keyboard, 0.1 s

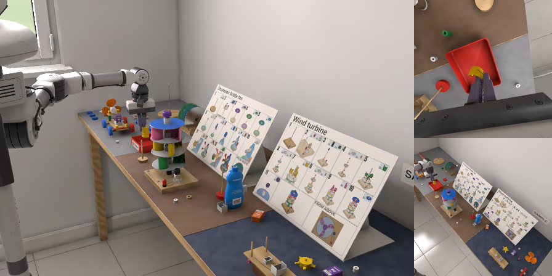R -274 612 1739, 1 100 0, -93 1 -36, 4. Base. Camera 698, 0 35 94, 100 0 0

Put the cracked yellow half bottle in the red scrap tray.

> d2 f6 z2
